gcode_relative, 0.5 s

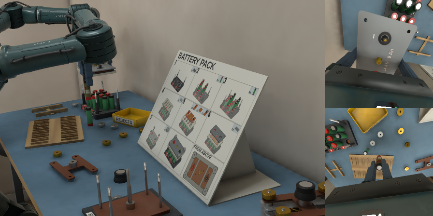R 394 -63 167, 1 0 -100, -1 -100 0, 17. L 541 272 129, 0 0 -100, -100 2 0, 106. Base. Camera -33 -1374 485, 44 85 -29, 88 -48 -5

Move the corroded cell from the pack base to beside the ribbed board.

T1 G91 G1 X-7.1 Y-10.7 Z-90.4 A0.0 B0.0 C0.0 S0.0
T2 G91 G1 X0.0 Y0.0 Z0.0 A0.0 B0.0 C0.0 S95.8
